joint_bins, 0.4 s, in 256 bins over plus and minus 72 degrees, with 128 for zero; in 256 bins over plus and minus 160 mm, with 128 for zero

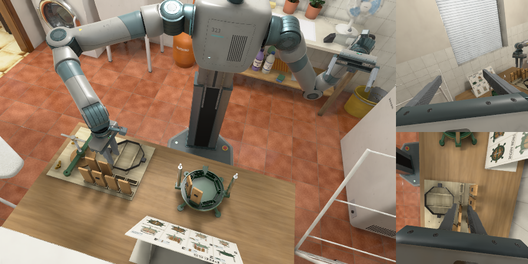R joints 69 68 -83 108 -100 77 -36, 530 -420 232, 3 7 -100, 97 -26 1, 34. L joints -11 37 85 143 -65 82 -16, 321 432 606, 87 -49 -7, -49 -86 -16, 128. Torso joints 882. Base. Camera 1039 -125 1148, -60 4 -80, -7 99 11

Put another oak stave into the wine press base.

121 130 125 119 123 122 116 68 128 128 128 128 128 128 128 255 128 128 128 128
